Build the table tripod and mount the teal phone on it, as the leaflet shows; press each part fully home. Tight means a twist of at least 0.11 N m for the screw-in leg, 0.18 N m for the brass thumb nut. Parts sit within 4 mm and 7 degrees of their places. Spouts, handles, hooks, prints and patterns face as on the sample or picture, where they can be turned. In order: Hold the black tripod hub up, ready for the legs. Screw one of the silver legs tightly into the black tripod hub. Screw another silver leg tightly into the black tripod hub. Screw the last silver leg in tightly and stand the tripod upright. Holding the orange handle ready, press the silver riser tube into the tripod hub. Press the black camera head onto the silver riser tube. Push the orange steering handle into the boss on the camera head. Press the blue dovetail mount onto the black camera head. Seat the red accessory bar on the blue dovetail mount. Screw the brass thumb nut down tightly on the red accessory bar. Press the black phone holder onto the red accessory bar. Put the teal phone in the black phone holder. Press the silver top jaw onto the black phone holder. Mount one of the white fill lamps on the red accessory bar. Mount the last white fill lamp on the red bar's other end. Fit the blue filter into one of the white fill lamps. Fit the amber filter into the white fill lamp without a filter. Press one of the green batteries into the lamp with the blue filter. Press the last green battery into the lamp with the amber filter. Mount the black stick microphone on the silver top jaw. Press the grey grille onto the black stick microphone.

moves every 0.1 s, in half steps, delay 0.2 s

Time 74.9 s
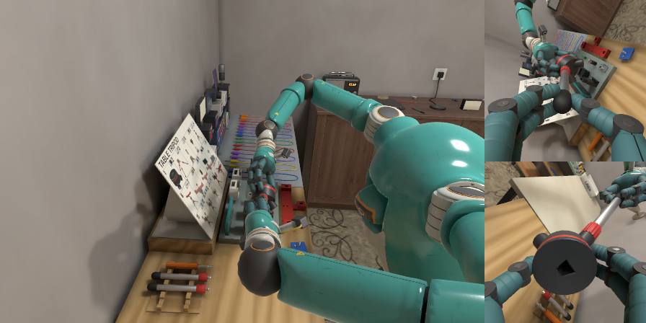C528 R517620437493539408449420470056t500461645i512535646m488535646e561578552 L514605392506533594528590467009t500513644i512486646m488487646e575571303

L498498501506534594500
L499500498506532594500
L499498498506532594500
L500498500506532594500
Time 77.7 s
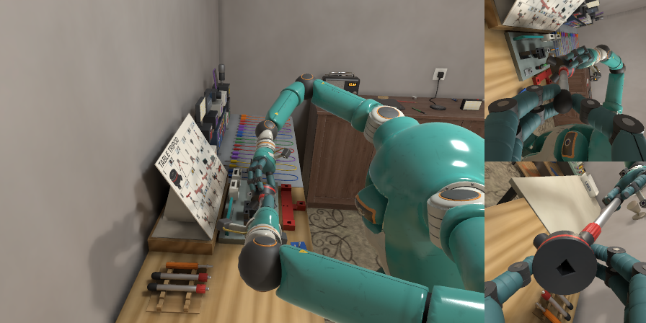C528 R517620437493539408449420470056t500461645i512535646m488535646e561578552 L514603392506533594527409531009t500513644i512487645m488488646e576574302

L499500498501504512500
L499500498501504512500
L501498498501504512500
L502498499501504512500
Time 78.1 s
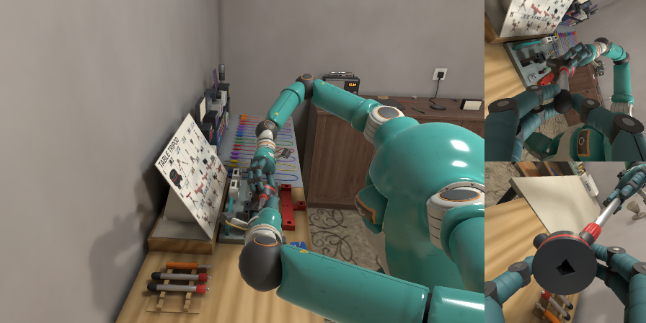C528 R517620437493539408449419470056t500461645i512535646m488535646e561578552 L514604392506534594541413529009t500513644i512487645m488488646e576574302

R500498500500500500500 L500500500499498496500
hold
hold
hold
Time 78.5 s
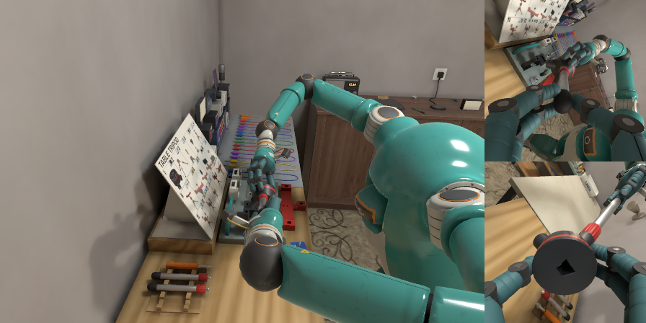C528 R517620437493539408449419470056t500461645i512535646m488535646e561578552 L514603392505534594545415528009t500513644i512487645m488488646e576574302

hold
Lt500482491i500515494m500515494
Lt500498500i500502500m500502500
Lt500501500i500499500m500499500
Lt500502500i500498500m500497500
Lt500503499i500497499m500497499
Lt500507500i500493500m500492500
Lt500510500i500489500m500488500
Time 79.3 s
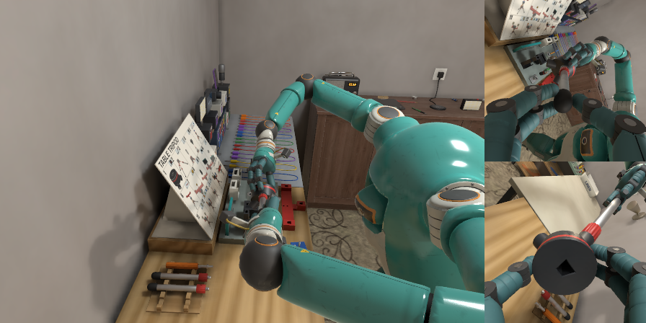C528 R517620437493539408449419469056t500461645i512535646m488535646e561578552 L514603392505534594543415529014t500516645i512484646m488486646e576574302

Lt500508501i500492501m500490501
Lm500495501
hold
hold
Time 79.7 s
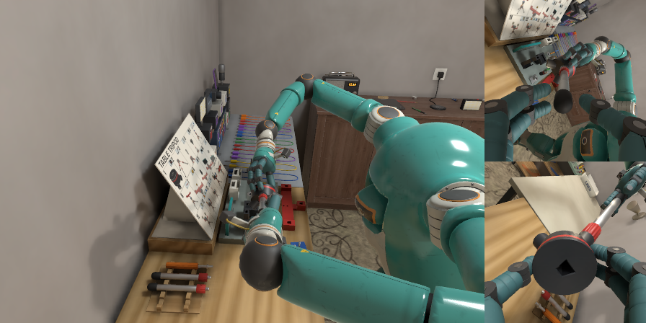C528 R517620437493539408449419469056t500461645i512535646m488535646e561578552 L514604392505534594543415529033t500525645i512475646m488475646e576574302

hold
L499494482
L497488461t500497500i500504500m500504500
L489484439t500493498i500505499m500506498
L477488427496500499500t500497500i500503500m500503500
L457512450486498496500t500493498i500505499m500506498
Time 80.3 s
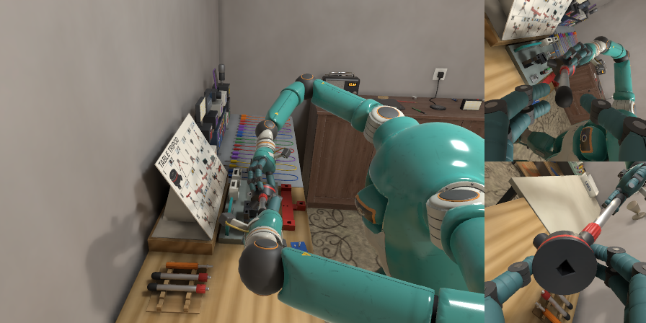C528 R517620437493539408449419469056t500461645i512535646m488535646e561578552 L513602389505534594543415529033t500526645i512475647m488475647e578574301

L441540483476496494500t500486496i500511497m500511497
L436554510467494493500t500502501i500500501m500499501
L442554523462490492500i500497501m500496501
L448552529462488492500m500493502e447496532
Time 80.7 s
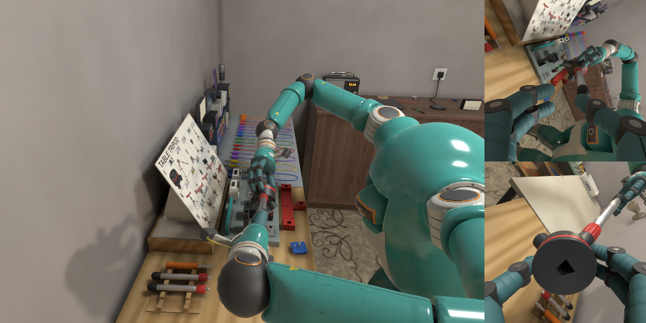C528 R517620437493539408449419469056t500461645i512535646m488535646e561578552 L505605378505543590541417537018t500517644i512482645m488483645e573575302

L450550531461488494500t500504501
L449552533461488494500
L449554533461488494500
L452552534461488494500
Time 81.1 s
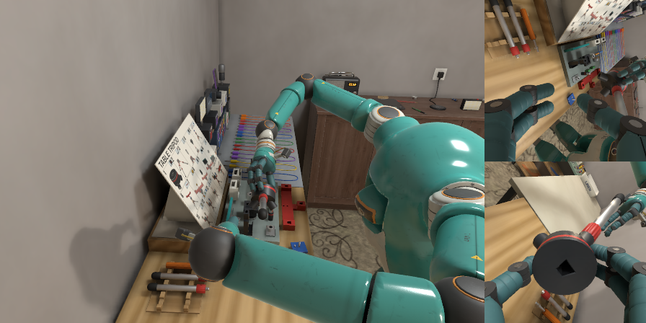C528 R517620437493539408449419469056t500461645i512535646m488535646e561578552 L493617384502565576533428561026t500522646i512479646m488479646e561575309

L454552536462486496500
L455552538462486498500
L453554538462484498500e442490575
L455554538462484498500e441490585
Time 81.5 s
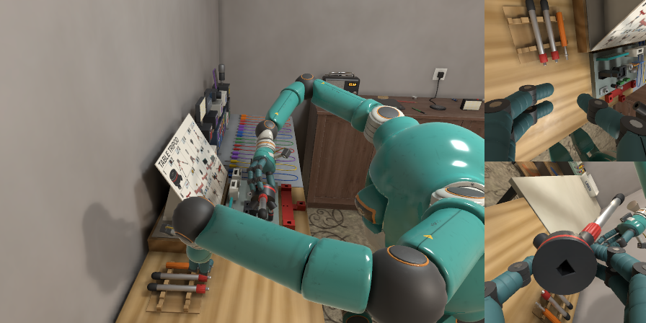C528 R517620437493539408449419469056t500461645i512535646m488535646e561578552 L483629391499584554524447582027t500522646i512479646m488479647e548575321

L455554538462484498500e445496592
L455556538461484501500
L455556538463486502500
L457562539467488501500
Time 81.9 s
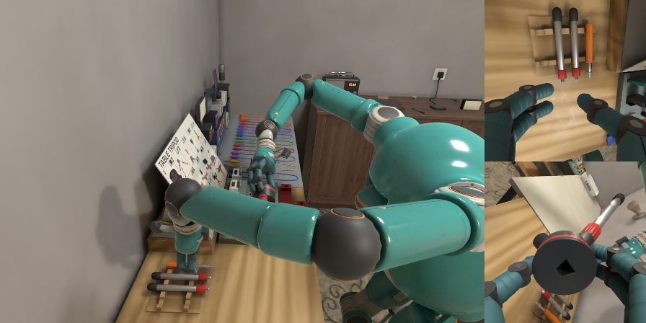C528 R517620437493539408449420469056t500461645i512535646m488535646e561578552 L473641398496596529513472595027t500522646i512479646m488479647e535573339

L456564537473488501500
L464562529482492503500
L474558520490496503500
L486546510
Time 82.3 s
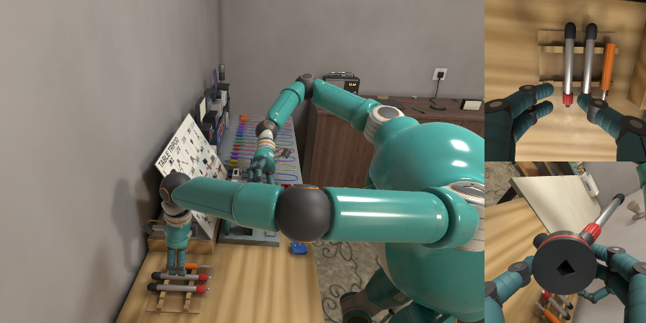C528 R517620437493539408449419469056t500461645i512535646m488535646e561578552 L463654406494600505504495600027t500522646i512479646m488479647e527579362

L493534504
L498518501
hold
hold
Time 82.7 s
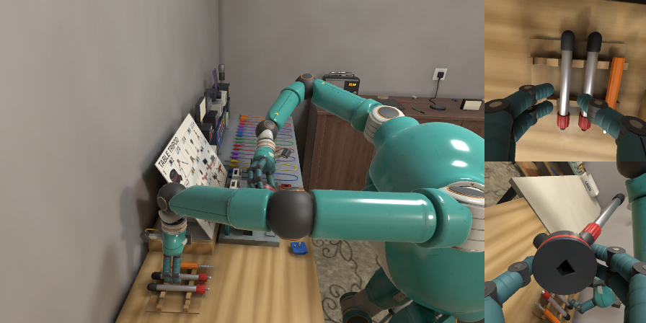C528 R517620437493539408449419469056t500461645i512535646m488535646e561578552 L459664409493600500502500600027t500522646i512479646m488479647e525587370

hold
R500500500499494513500 L500518500
R500500500502488529500 L498536501500502500500
R500500500505480546500 L498548501
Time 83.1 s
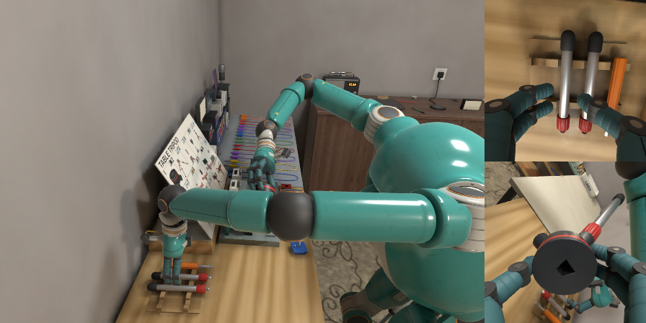C528 R517620437493539408449419469056t500461645i512535646m488535646e561578552 L459665409493600501502500600027t500522646i512479646m488479647e525588370

R500498500505472561500 L496542501
R500500500507464575500 L498536499
R500498500506460588500 L498528501
R500498500507456592500 L500514500
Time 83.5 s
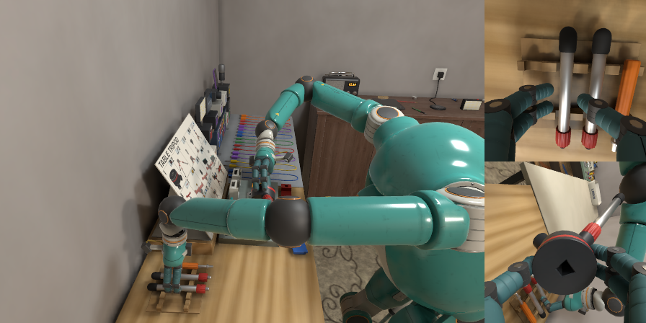C528 R517621437493540408482409462056t500461645i512535646m488535646e561581552 L459674409493600501503500600027t500522646i512479646m488479647e525593372

R500500500508456593500
R500500500505456592500 L500500500
R500498500504458588500
R498498501504462582500
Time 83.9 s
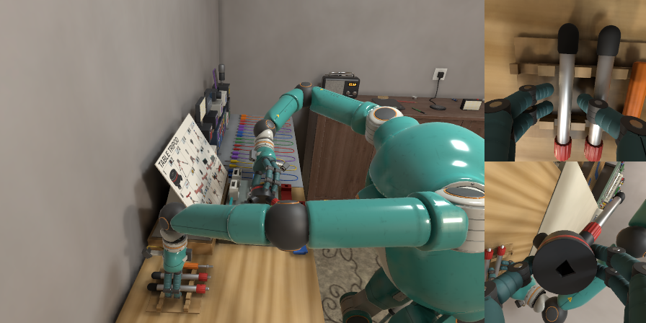C528 R517621437495541409553424462056t500461645i512535646m488535646e561587553 L459678409493600501503500600027t500522645i512479646m488479647e525596373

R498498501506466571500
R500500500504472557500
R500500500502478545500
R500500500502482535500
